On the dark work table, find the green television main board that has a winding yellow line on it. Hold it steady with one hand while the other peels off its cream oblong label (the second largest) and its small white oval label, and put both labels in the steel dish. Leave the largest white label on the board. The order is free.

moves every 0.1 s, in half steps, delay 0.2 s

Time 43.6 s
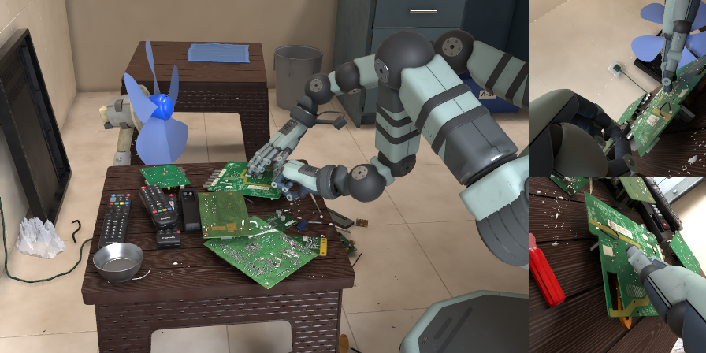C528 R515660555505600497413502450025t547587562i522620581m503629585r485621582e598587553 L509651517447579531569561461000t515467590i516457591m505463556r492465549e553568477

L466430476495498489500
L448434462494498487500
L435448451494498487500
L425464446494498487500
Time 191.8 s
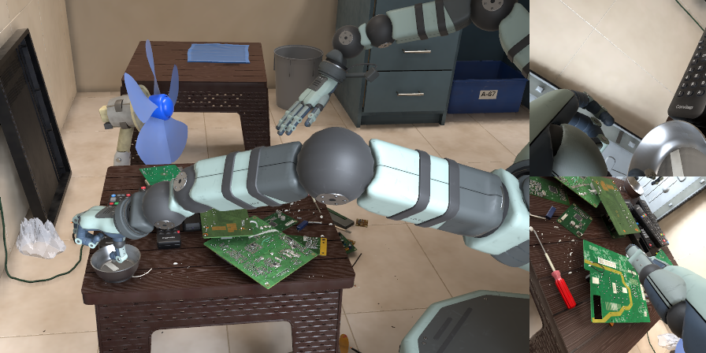C528 R531634556510600498414507449025t547587562i523620581m504629586r486622582e614564553 L430649460469594513587534464033t512492592i513429593m506463562r492467555e521581411

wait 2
L498502501
L494508502
L488514503
L486516504
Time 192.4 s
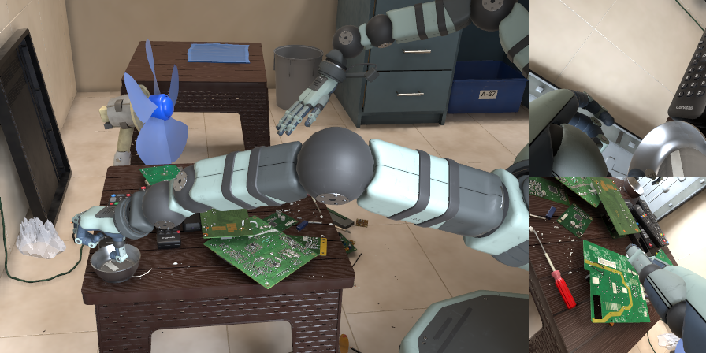C528 R531634555509600498414507449025t547587562i523620581m504629586r486622582e614564553 L430650460469594513587534464033t512492592i513429593m506463562r492467555e521582412

L488516501
L492512500
L496508501
L501506502
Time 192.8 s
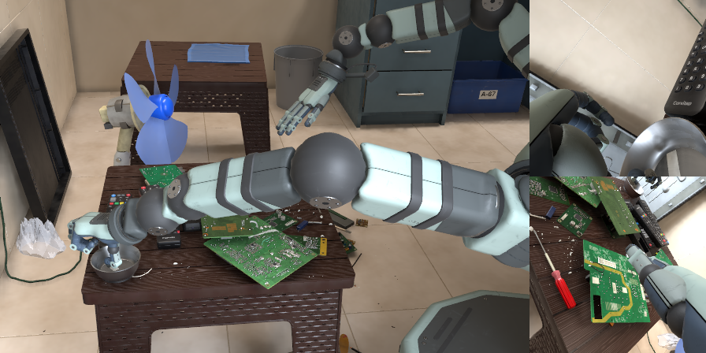C528 R531634556510600498414507449025t547587562i523620581m504629586r486622582e614564553 L427653461469594513587534464033t512492592i513429593m506463562r492467555e519585414

L502504499
L502504499t501500500
L502506499
L501502502
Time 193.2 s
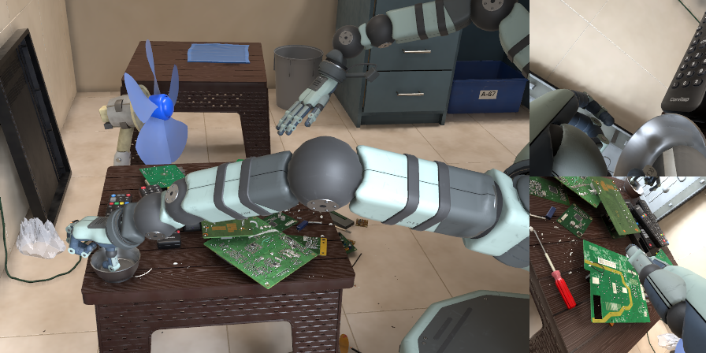C528 R531634555509600498414507449025t547587562i523620581m504629586r486622582e614564553 L426655461469594513587534464033t512492592i513429593m506463562r492467555e519586415

L502502501
L502502501t499500500
L502502499
L500502500
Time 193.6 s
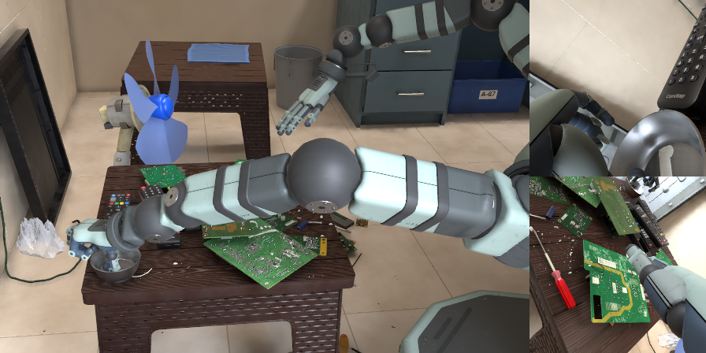C528 R531634556510600498414507449025t547587562i523620581m504629586r486622582e614564553 L426656461469594513587534464033t513492592i513429593m506463562r492467555e518587415

hold
hold
hold
L502484499
